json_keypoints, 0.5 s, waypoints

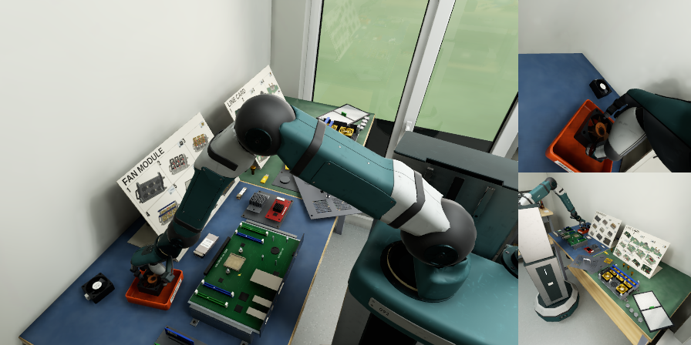R 258 -571 43, 0 -2 -100, 31 -95 2, 36, tips 15 12 124, 15 81 125, 6 45 62. Base. Camera 558 -36 832, -66 -43 -62, -55 84 0
{"arm": {"points": [258.4, -569.3, 163.4, 249.4, -544.7, 43.0, 267.0, -598.1, 43.8], "thumb": [15.4, 11.8, 124.3], "index": [15.3, 80.8, 125.4], "middle": [6.4, 45.3, 62.3]}, "base": [0.0, 0.0, 0.000]}

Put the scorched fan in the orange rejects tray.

{"arm": {"points": [258.5, -569.9, 137.2, 251.8, -552.3, 16.9, 264.8, -591.5, 17.5], "thumb": [16.3, 32.5, 121.3], "index": [17.0, 61.3, 122.5], "middle": [6.5, 45.4, 62.2]}, "base": [0.1, 0.0, 0.000]}
